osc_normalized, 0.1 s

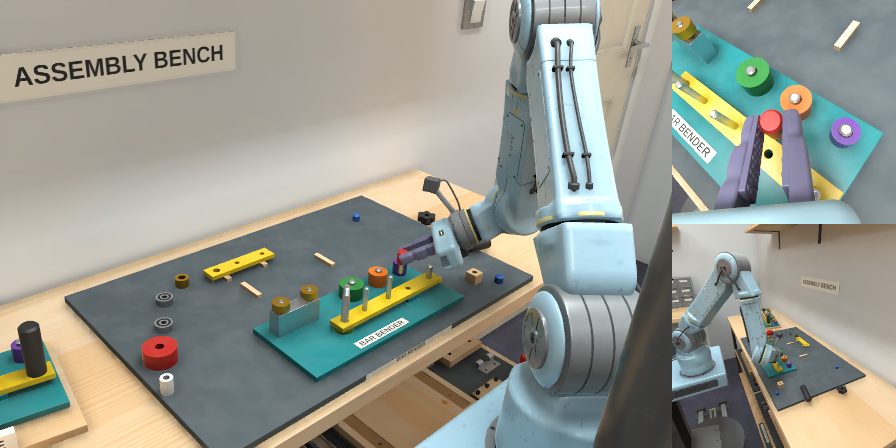R 445 -154 94, 63 61 -49, 70 -71 1, 16. Base. Camera -161 614 622, 64 -63 -44, -68 -73 5

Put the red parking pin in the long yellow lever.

[-0.053, 0.007, -0.007, 0.000, 0.000, 0.000, 0.78, 0.000, 0.000, 0.000]
